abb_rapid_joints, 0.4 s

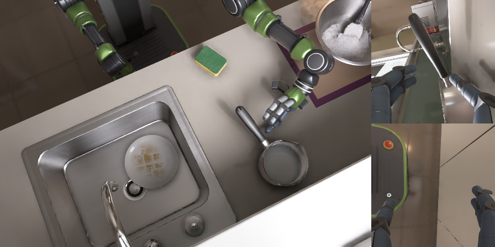R joints -4 -25 116 17 -112 -6, 297 -130 567, 28 36 -89, 95 5 32, 126, tips 0 -75 146, 12 74 147, -12 74 147. L joints 8 56 49 50 -84 -88, 823 108 986, 25 -97 2, 28 5 -96, 56, tips 0 37 146, 12 -36 146, -12 -36 146. Torso joints 437. Camera 899 -234 1933, -21 12 -97, 51 86 0
T_ROB_R: MoveAbsJ [-3.6,-24.9,115.5,16.8,-112.4,-6.0], vmax, fine, tool0;
T_ROB_R: g_MoveTo 126.1;
T_ROB_R: Set_thumb [0.0,-74.9,145.6];
T_ROB_R: Set_index [11.5,73.7,146.7];
T_ROB_R: Set_middle [-11.5,73.7,146.7];
T_ROB_L: MoveAbsJ [8.5,55.9,48.9,49.5,-84.2,-87.6], vmax, fine, tool0;
T_ROB_L: g_MoveTo 55.9;
T_ROB_L: Set_thumb [0.0,37.1,145.8];
T_ROB_L: Set_index [11.5,-35.9,146.5];
T_ROB_L: Set_middle [-11.5,-35.9,146.5];
Set_torso [436.7];

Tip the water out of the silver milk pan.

T_ROB_R: MoveAbsJ [-3.6,-24.8,115.4,16.8,-112.4,-6.0], vmax, fine, tool0;
T_ROB_R: Set_index [11.5,73.6,146.8];
T_ROB_R: Set_middle [-11.5,73.6,146.8];
T_ROB_L: MoveAbsJ [6.2,57.0,45.5,49.0,-81.0,-87.9], vmax, fine, tool0;
T_ROB_L: g_MoveTo 41.6;
T_ROB_L: Set_thumb [0.0,29.9,144.8];
T_ROB_L: Set_index [11.5,-30.5,146.0];
T_ROB_L: Set_middle [-11.5,-30.5,146.0];
